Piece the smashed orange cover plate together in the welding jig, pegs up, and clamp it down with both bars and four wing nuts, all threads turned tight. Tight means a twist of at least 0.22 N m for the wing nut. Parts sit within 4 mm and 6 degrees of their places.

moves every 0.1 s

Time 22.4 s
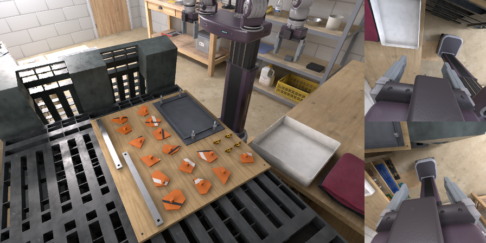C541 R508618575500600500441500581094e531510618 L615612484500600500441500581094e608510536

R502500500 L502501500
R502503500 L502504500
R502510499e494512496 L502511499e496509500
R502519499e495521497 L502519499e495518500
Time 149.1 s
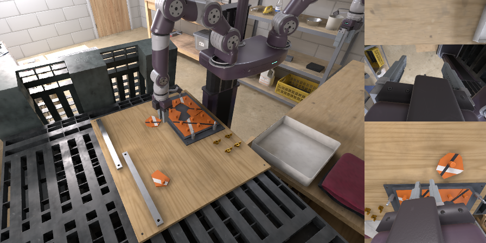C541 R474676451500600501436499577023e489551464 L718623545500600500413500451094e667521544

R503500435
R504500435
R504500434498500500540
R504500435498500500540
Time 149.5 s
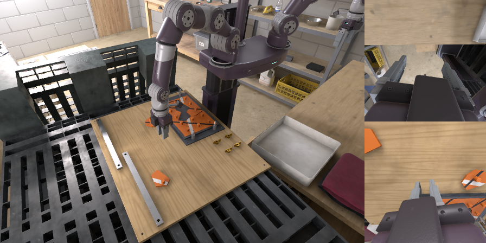C541 R474676423499600501436499577039e497555448 L718623545500600500413500451094e667521544

R503500435499500500540
R503500435499500500511
R504500435
R504499439
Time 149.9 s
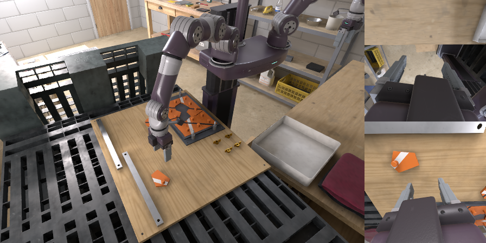C541 R475676396499600501436499577066e503564435 L718623545500600500413500451094e667521544

R504499445
R504500455
R503500466
R502500478
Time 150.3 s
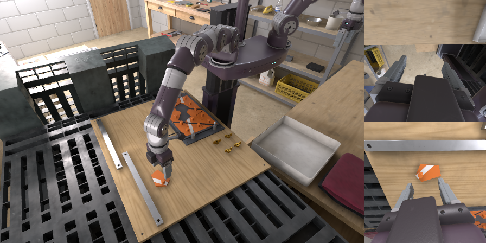C541 R475676377499600501436499577066e506576428 L718623545500600500413500451094e667521544

R502500488
R502499496
hold
hold
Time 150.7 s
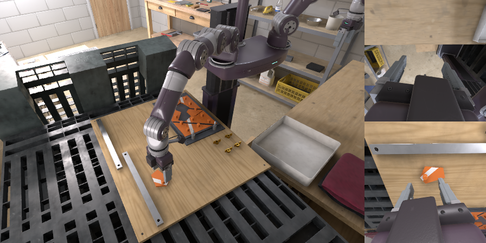C541 R476676375499600500436499577066e507580426 L718623545500600500413500451094e666521544

hold
hold
R501511503499500500464
R501522503
R501526504
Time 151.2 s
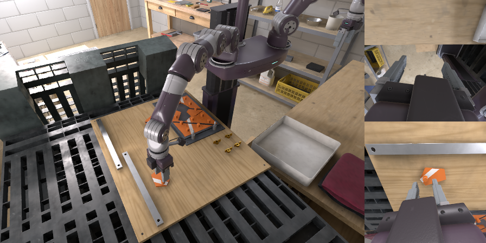C541 R475681374499600500436500577029e507584426 L718623545500600500413500451094e666521544

R502522504
R502518504
R502514503
R502508504
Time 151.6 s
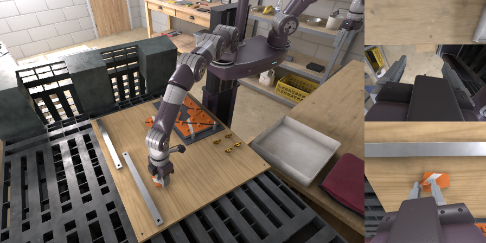C541 R475689374499600500436500577030e506591426 L718623545500600500413500451094e667521544

hold
hold
R501499504499500500470
hold
